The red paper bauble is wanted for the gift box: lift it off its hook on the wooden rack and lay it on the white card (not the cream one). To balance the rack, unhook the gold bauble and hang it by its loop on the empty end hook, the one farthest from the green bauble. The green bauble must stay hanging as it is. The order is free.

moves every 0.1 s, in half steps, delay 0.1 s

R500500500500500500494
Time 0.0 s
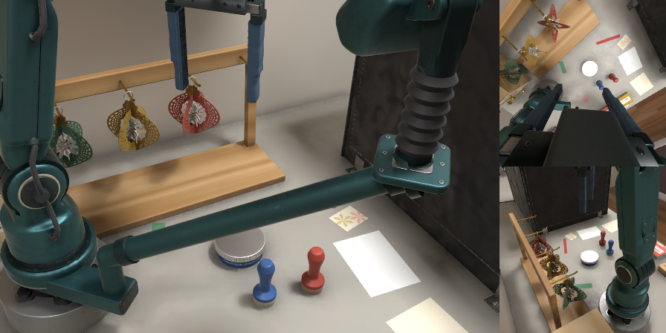C537 R492579392500600500595500469080

R486506504502500501500
R464514507504500499489
R434526513508500496500
R407536519512500496490
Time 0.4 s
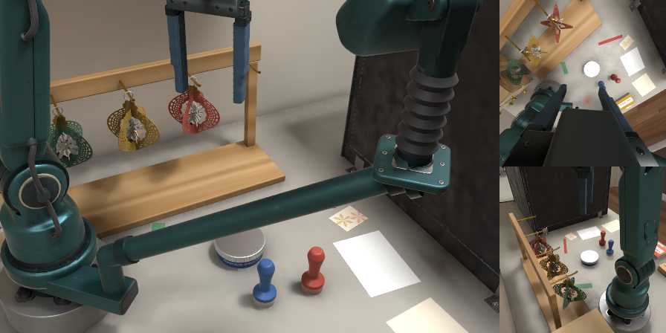C537 R488580392500600501595500469063

R390542524514500496500
R382546523514500496490
R387544522514500496500
R398540520511500498500
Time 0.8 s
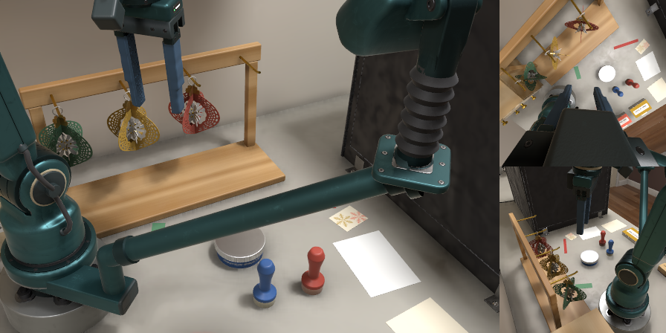C537 R470587396504600509595499469043

R411536518511500499497
R431538523508500501500
R450542529508500501500
R473538529
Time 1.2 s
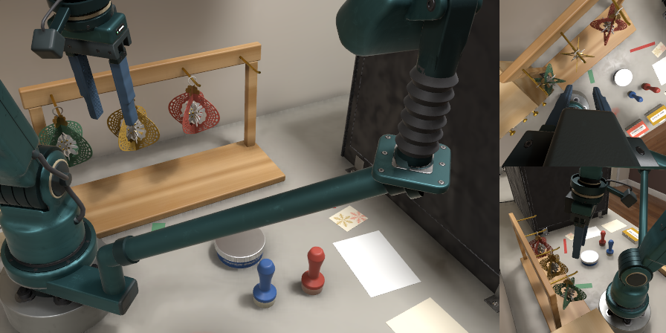C537 R456594400506599515595499469040

R488526521
R498514512
R500506506
hold
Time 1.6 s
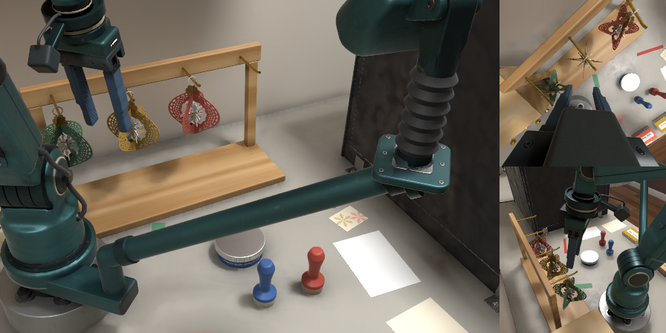C537 R454599404506599516595500469040

hold
R502512507500500500497
R504524514500500500494
R508538520
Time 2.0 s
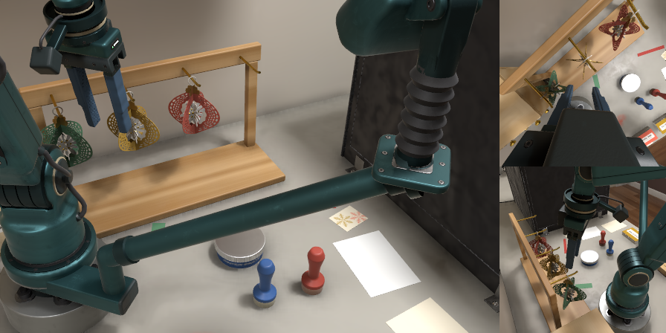C537 R454600405505599516595500469034

R509542524500500500496
R509540524
R507532523
R506522519
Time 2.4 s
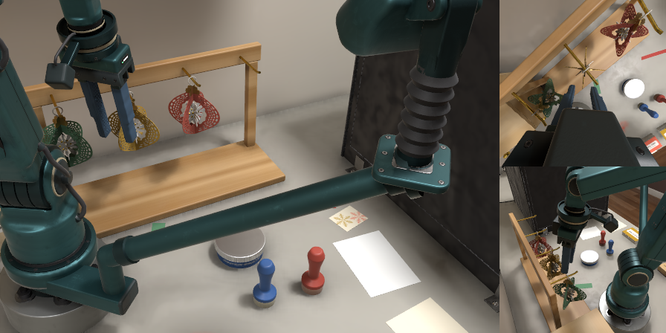C537 R455607408505599516595500469030

R506514515
R504508508
hold
hold
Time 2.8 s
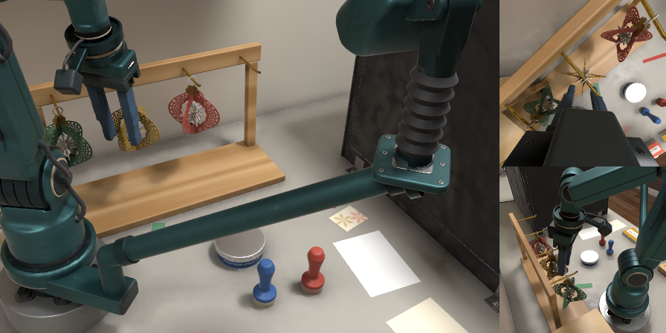C537 R456609410505599516595500469030

R500500500501498498470
hold
hold
hold
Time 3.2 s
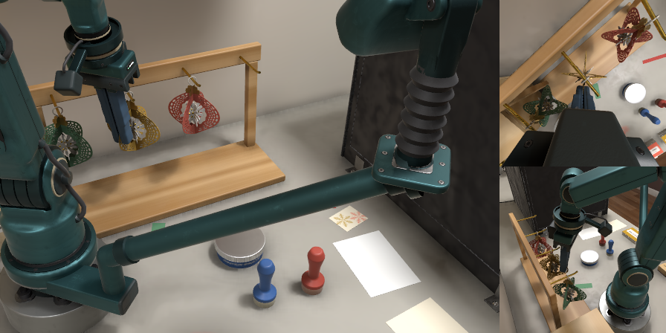C537 R456609410506598516595499470001

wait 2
R505496491
R511492480
R515490469
R520490460
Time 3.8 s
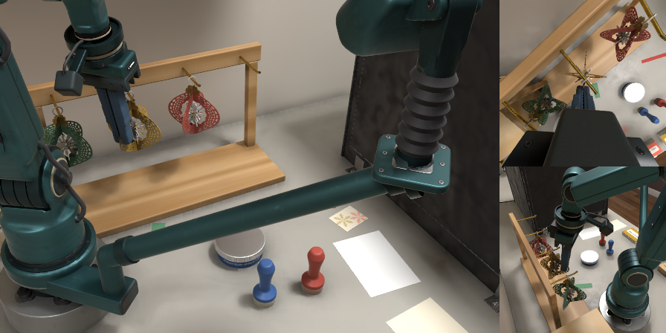C537 R457609409506598516595499470001

R530492449
R544494445
R571496465
R595498494
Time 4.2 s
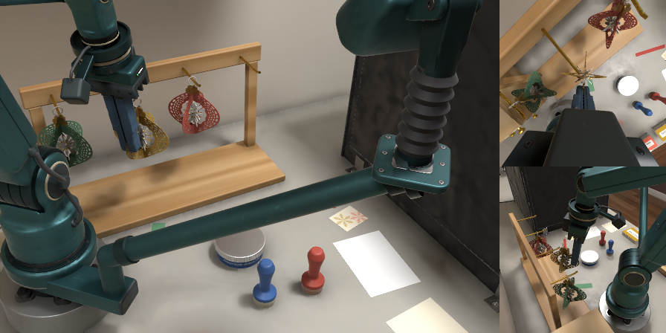C537 R462607401506598517595500470001

R614500526
R618502545
R618502555
R620502558
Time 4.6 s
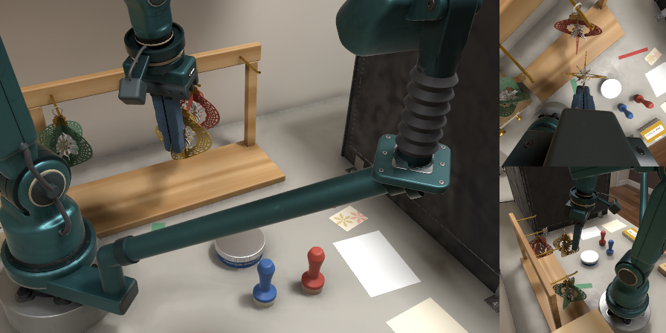C537 R478607403505599516595500470001

R619502560
R613502560
R590502565
R562502566
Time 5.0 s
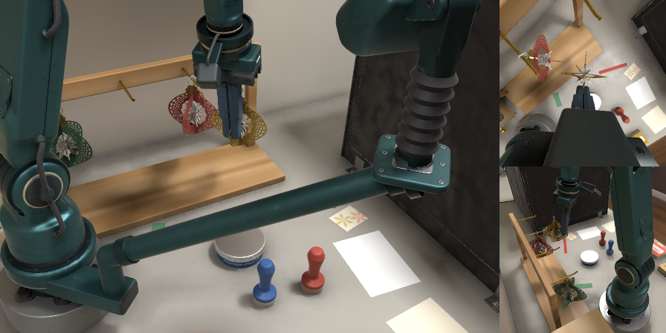C537 R498607413505599516595500470001

R531502559
R508502545
hold
R498500512
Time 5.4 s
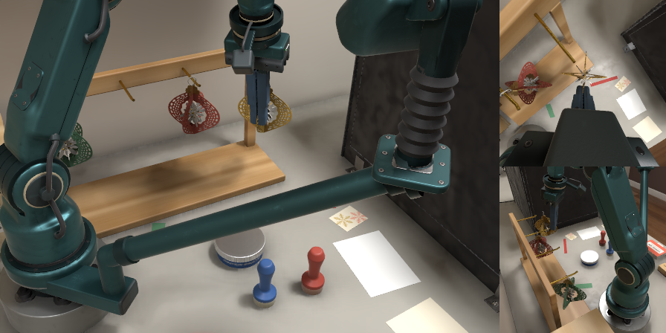C537 R506607422505599516595500470001

R501500504
hold
hold
R495500509
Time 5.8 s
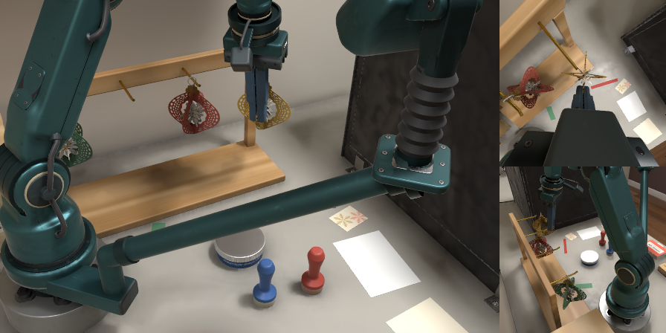C537 R506607424506598516595499470001

R490500518
R487502525
R486504529
R486506529
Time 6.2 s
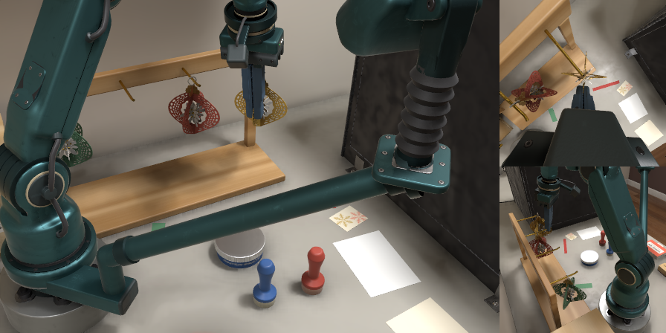C537 R504607427506598516595499470001

R485504531
R485502531
R484502528
R488504521
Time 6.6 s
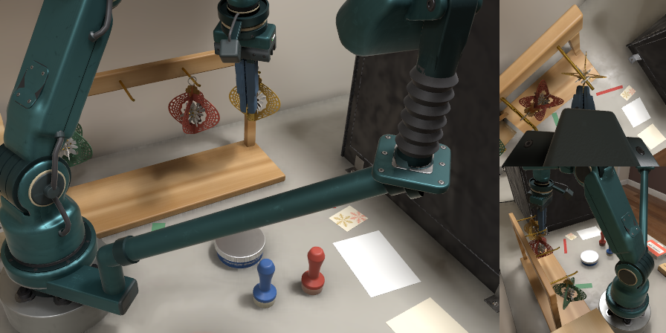C537 R502608432506599516595499470001

R493506514502500501500
R497506508
hold
hold
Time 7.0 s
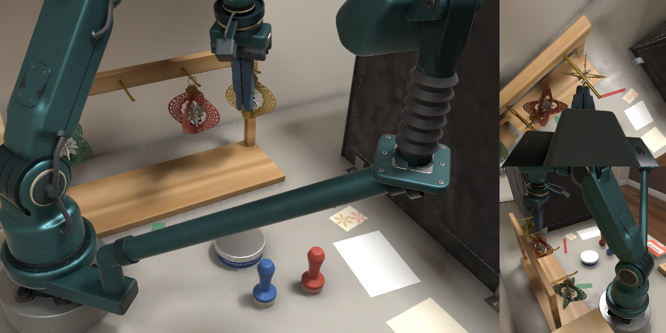C537 R500609434506598517595500469001

hold
R500498500500500500523
hold
hold
hold
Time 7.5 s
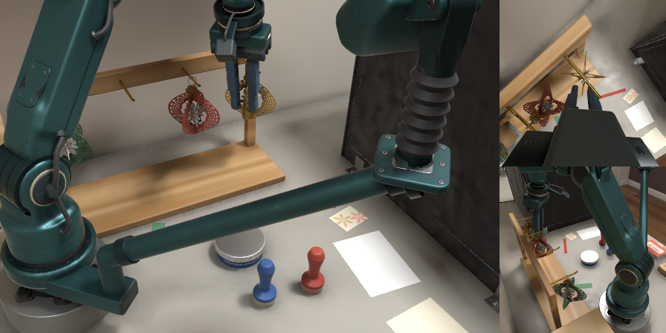C537 R500609434506598517595500469024

R498498499
R495488490
R491476476500500500506
R487460458
R481450443504500499506
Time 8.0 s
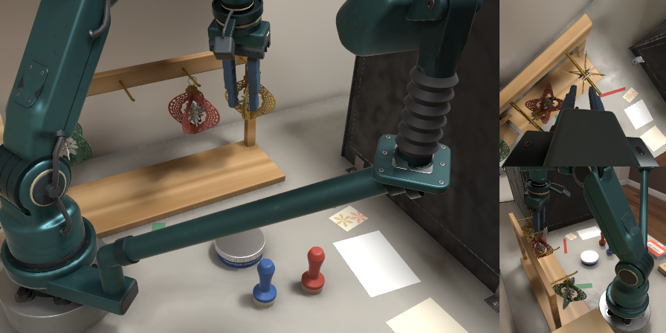C537 R500607433506598517595500470029

R472450427511500498500
R461456417519500494504
R442464417526500492500
R425470430531500490500
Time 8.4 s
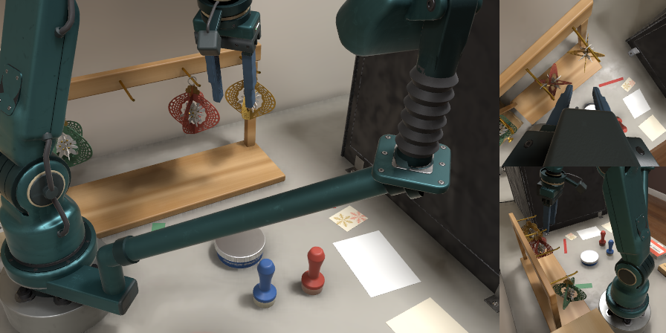C537 R495599422507597523595500469039

R407478456533500490500
R403488481533502490500
R424506506525500494500
R455520521516500497500
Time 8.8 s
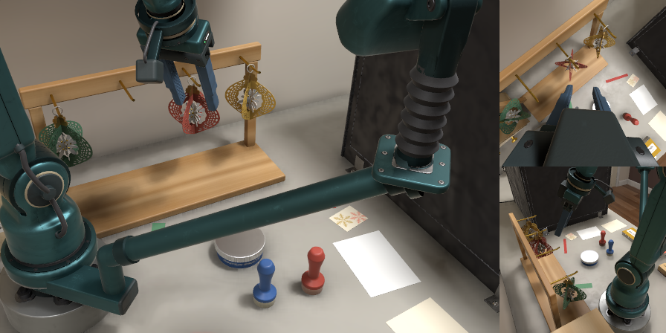C537 R479594413515589543595499469039

R481524523
R494520519
hold
hold
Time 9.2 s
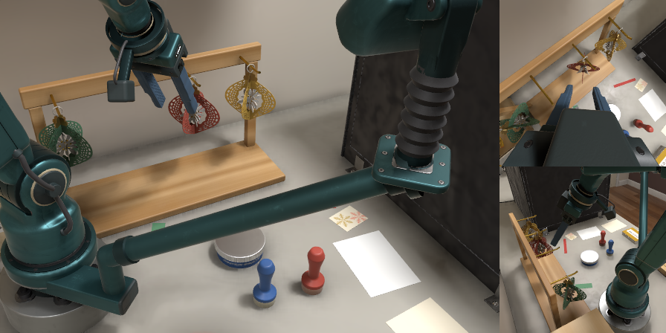C537 R476598416516587547595500469039

hold
hold
R502512507
R506524515500500500495
R507538522
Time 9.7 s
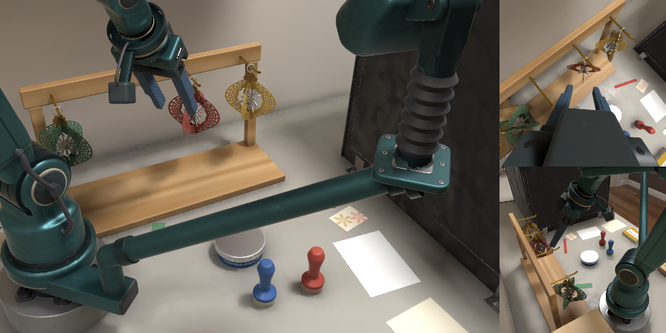C537 R476599417515587547595500469038

R509544524501500498496
R509542524
R507534522
R505524516
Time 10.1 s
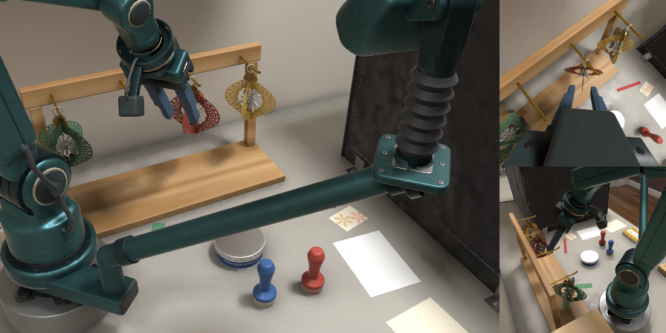C537 R477606420516587547595500469030

R504516514
hold
hold
hold
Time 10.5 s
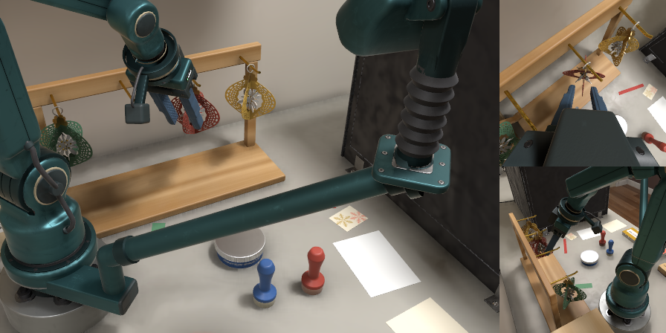C537 R478609423516587547595499469030

R500500500500500500470
hold
hold
hold
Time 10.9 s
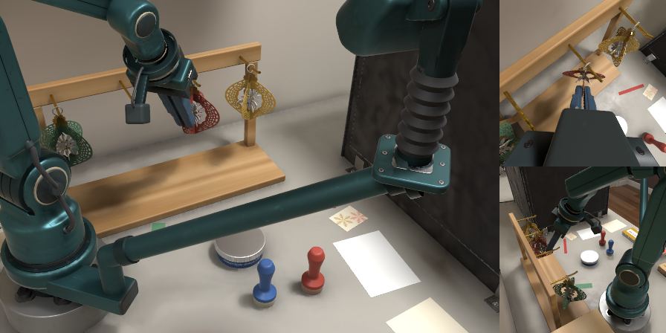C537 R478609423516587547595499469001

hold
hold
R506496489
R512492479
R517490468
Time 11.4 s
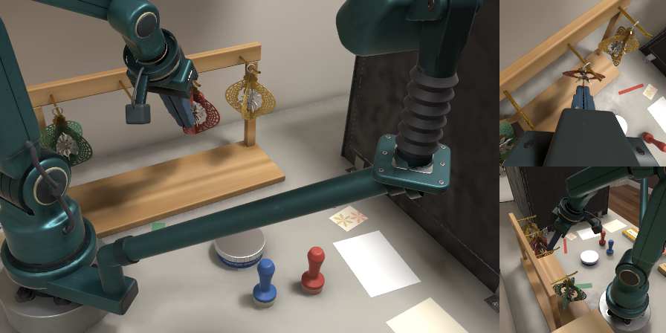C537 R478609422516587547595500469001

R522492461
R528492448
R538492437496500499500
R559492432486502493500
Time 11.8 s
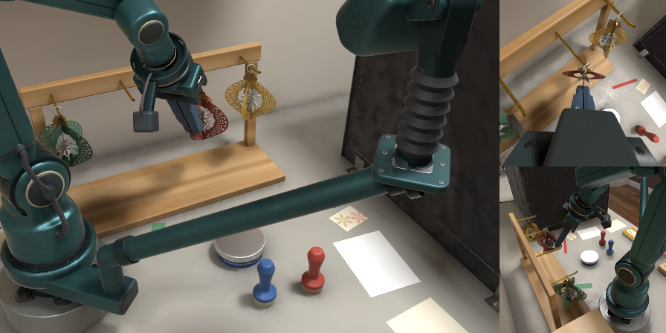C537 R482607415516587547595500469001

R578494432472502488500
R588496441463504483500
R589496450458504481500
R588496458457504479500
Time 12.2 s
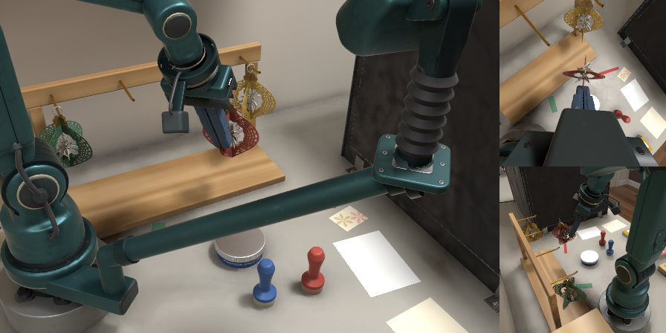C537 R495606404522592534594489469001

R588496460457504479500
R585496461457502479500
R583496461457504479500
R581498460457502479500
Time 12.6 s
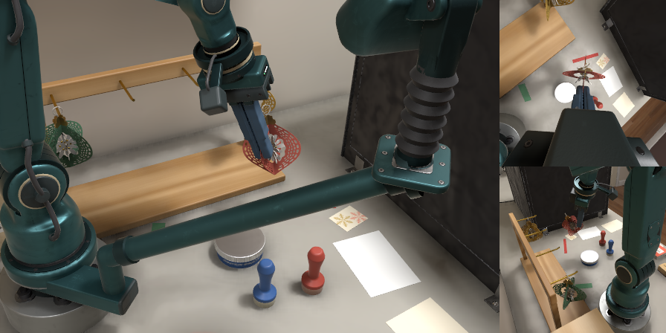C537 R509606397532594510592471472001

R579498460457502479500
R579498460457502477500
R577498459457502477500
R576500458459502478500
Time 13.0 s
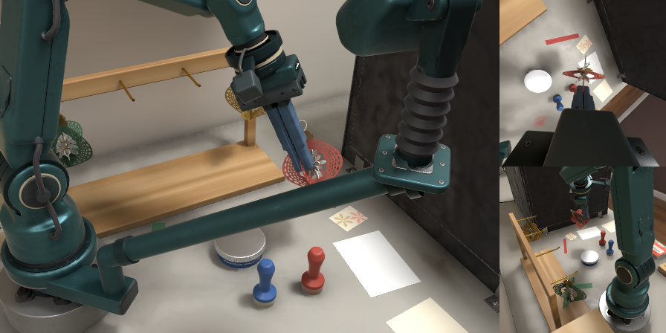C537 R522605389543589485587455481001

R576502456458502479500
R574506456457504479500
R575512454457502479500
R574528451460502480500
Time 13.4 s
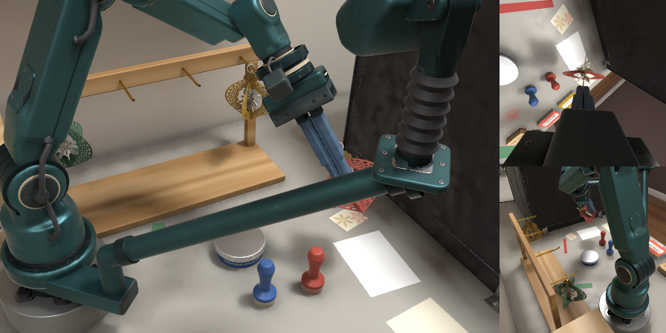C537 R535606381552577463581442492001

R571548453466500482500
R558564461477500486500
R544568471
R527556482
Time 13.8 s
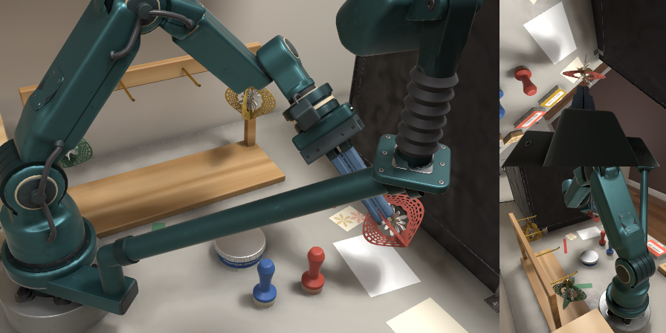C537 R546614373558564449576434503001

R514538490
R506520496
R502508501500500500500
hold
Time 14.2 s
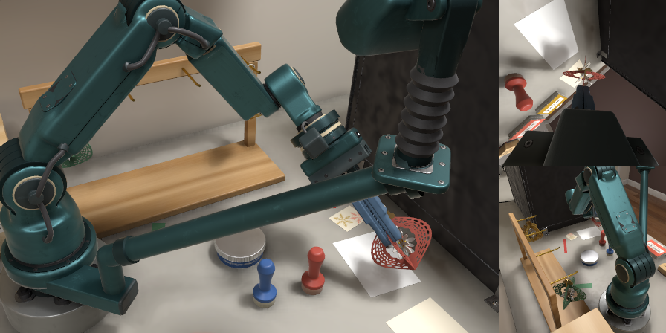C537 R549620371558563449575434503001

hold
hold
R499520502
R499540502500498500500
R501554503
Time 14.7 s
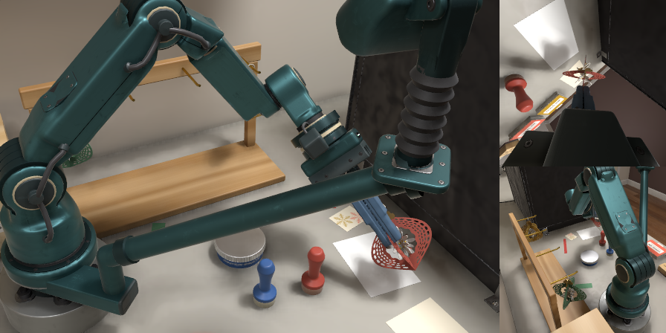C537 R549621371558563449575434503001

R501552504
R501542504
R499528502
R500516500
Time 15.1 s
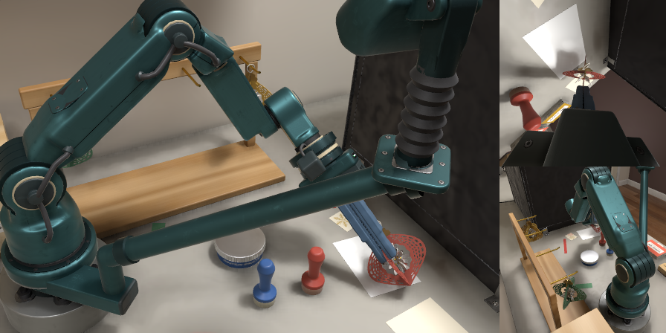C537 R549630372559563449575434504001

hold
hold
hold
R500500500
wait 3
R500500500500500500523
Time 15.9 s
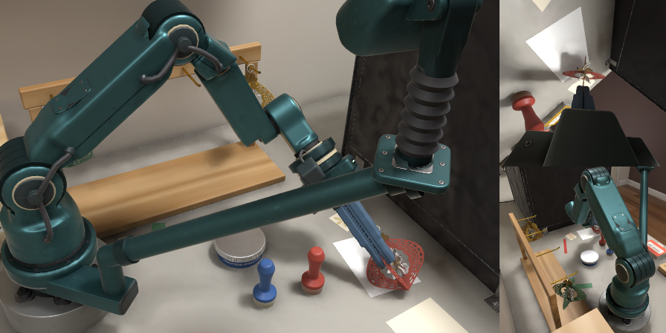C537 R549631372559563449575434504001

hold
hold
hold
R497496503500500500507
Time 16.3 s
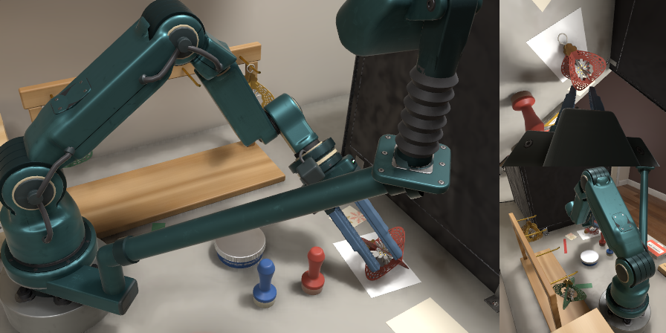C537 R549631372559563449575434504024

R489488509
R480474516498500499512
R471458524
R469442528500500500520
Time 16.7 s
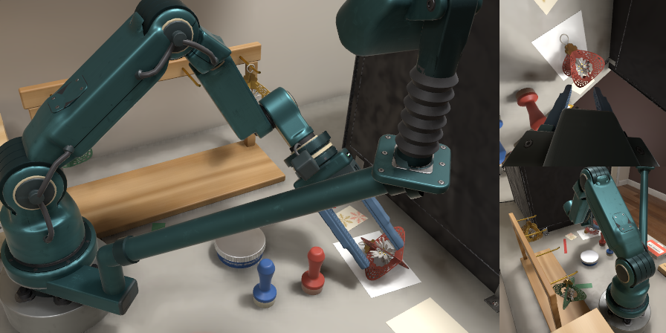C537 R547629374559563449575434504043

R470424526
R476414521500500500513
R480418516
R483432513500500500505
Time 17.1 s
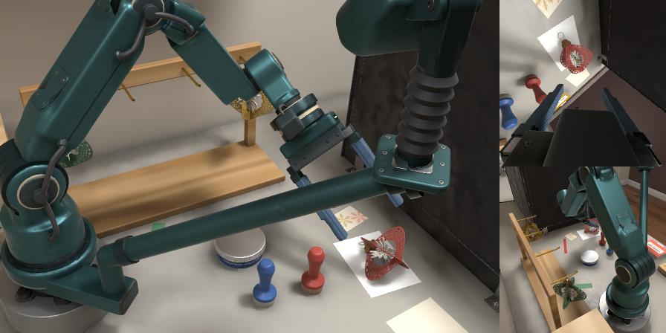C537 R542616378559563449575434504076

R489450509
R494468506
hold
hold
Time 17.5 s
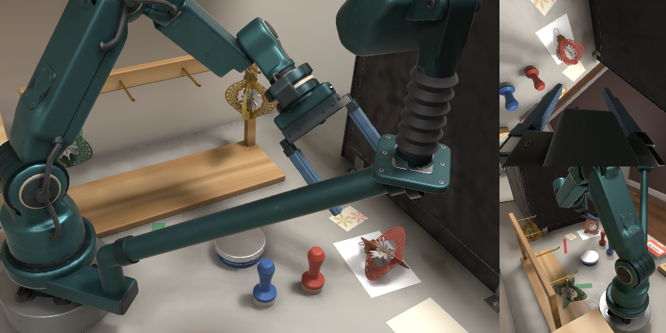C537 R540608380559563450575434504080

hold
hold
hold
hold
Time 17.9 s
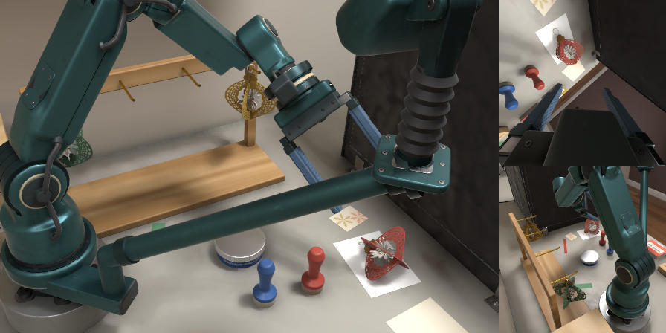C537 R540607380559563449575434504080

hold
hold
hold
hold
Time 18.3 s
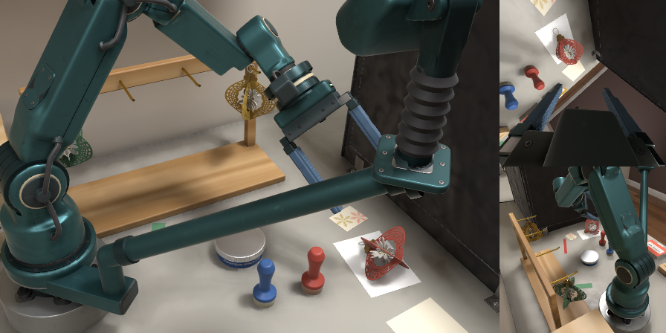C537 R540607380559563449575434504080

done
